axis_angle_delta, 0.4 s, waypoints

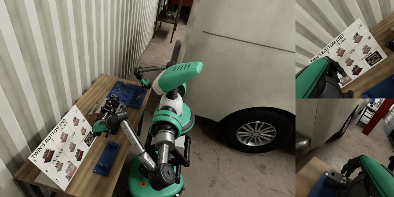R 303 -522 45, 1 -19 -98, -100 -5 0, 36, tips 15 21 124, 24 73 125, 6 72 125, -10 40 66, -22 39 60. L 380 340 282, 0 1 -100, -100 1 0, 22, tips 15 -21 124, 15 -73 125, 6 -43 74, -10 -40 66, -21 -39 60. Base. Camera 96 935 1112, 9 -77 -63, -96 -23 14

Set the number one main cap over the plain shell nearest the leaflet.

right position: 0.0 0.0 0.0; gripper: 1.9; thumb: 0.0 0.9 0.0; index: 0.0 -0.9 0.0; middle: 0.0 -0.9 0.0; ring: 0.0 0.0 0.0; little: 0.0 0.0 0.0
left position: 0.0 0.0 0.0; thumb: 0.0 0.0 0.0; index: 0.0 0.0 0.0; middle: 0.0 0.0 -0.1; ring: 0.0 0.0 0.0; little: 0.0 0.0 0.0
base: 0.0 0.0 0.0
